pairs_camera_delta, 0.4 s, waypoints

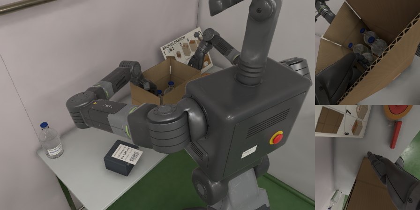R 128 -186 1356, -85 51 -14, 28 65 71, 29, tips 55 104 74, 26 142 99, 4 154 102, -18 145 97, -40 123 85. L -51 -18 1223, -15 77 62, -79 28 -54, 47, tips 15 -16 124, 24 -78 126, 6 -77 125, -10 -41 66, -21 -40 59. Base. Camera 1705, -2 -77 -64

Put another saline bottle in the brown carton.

R: position x=+0 y=+0 z=+0 grip=-1 thumb thumb_x=+0 thumb_y=+0 thumb_z=+0 index index_x=+0 index_y=+1 index_z=-2 middle middle_x=+0 middle_y=+0 middle_z=+0 ring ring_x=+0 ring_y=+0 ring_z=+0 little little_x=+0 little_y=+0 little_z=+0 | L: position x=+0 y=-12 z=-11 rotation rx=+0.1 ry=+0.0 rz=+0.0 grip=+1 thumb thumb_x=+0 thumb_y=+1 thumb_z=+0 index index_x=+0 index_y=+0 index_z=+0 middle middle_x=+0 middle_y=+0 middle_z=+1 ring ring_x=+0 ring_y=+0 ring_z=+0 little little_x=+0 little_y=+1 little_z=+1 | base forward=+0 left=+0 turn_left=+0.0
